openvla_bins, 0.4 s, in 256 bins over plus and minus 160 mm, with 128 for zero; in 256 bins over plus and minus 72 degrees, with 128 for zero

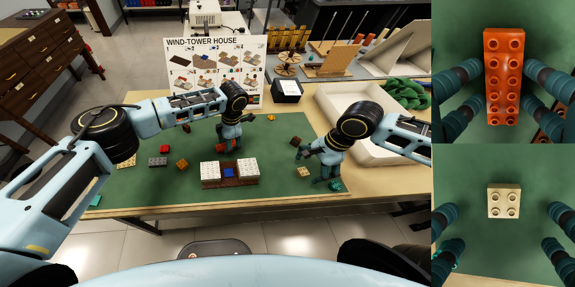R 319 78 533, 0 59 81, -27 -78 57, 74, tips 19 -45 131, 19 45 131, -19 45 131, -19 -45 131. L 48 2 614, 1 59 81, 37 75 -55, 33, tips 18 24 131, 19 -25 131, -19 -24 131, -19 26 131. Base. Head -4 54. Camera 532, 0 -59 -81

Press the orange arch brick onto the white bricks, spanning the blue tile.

128 128 128 128 128 128 169 128 128 128 128 128 128 128 128 128 128 128 128 128 128 128 128 128 128 26 128 113 122 128 150 119 128 151 118 128 105 119 128 128 128 128 128
